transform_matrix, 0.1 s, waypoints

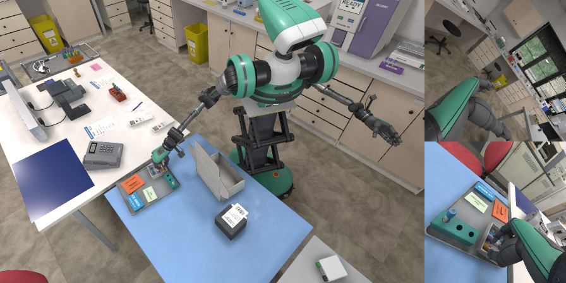R 147 -642 44, -10 -3 -99, 25 -97 0, 7, tips 16 31 124, 16 63 125, 6 43 71, -10 40 63, -21 39 57. L 406 420 223, 90 -44 -6, -43 -89 15, 96, tips 15 12 123, 21 -106 124, 4 -106 125, -13 -107 122, -28 -104 102. Base. Camera 922 -552 1070, -64 15 -75, 26 97 -2
right matrix: 0.962 0.255 -0.097 0.147 0.254 -0.967 -0.026 -0.642 -0.100 0.000 -0.995 0.044; gripper: 0.007; thumb: 0.016 0.031 0.124; index: 0.016 0.063 0.125; middle: 0.006 0.043 0.071; ring: -0.010 0.040 0.063; little: -0.021 0.039 0.057
left matrix: 0.116 -0.425 0.898 0.406 0.113 -0.892 -0.437 0.420 0.987 0.152 -0.055 0.223; gripper: 0.096; thumb: 0.015 0.012 0.123; index: 0.021 -0.106 0.124; middle: 0.004 -0.106 0.125; ring: -0.013 -0.107 0.122; little: -0.028 -0.104 0.102
base: 0.000 0.000 0.000

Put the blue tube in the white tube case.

right matrix: 0.961 0.263 -0.084 0.146 0.262 -0.965 -0.026 -0.642 -0.088 0.003 -0.996 0.044; gripper: 0.006; index: 0.016 0.062 0.125; middle: 0.006 0.043 0.072; ring: -0.010 0.040 0.064; little: -0.022 0.039 0.057
left matrix: 0.116 -0.425 0.898 0.406 0.113 -0.892 -0.437 0.420 0.987 0.152 -0.056 0.223
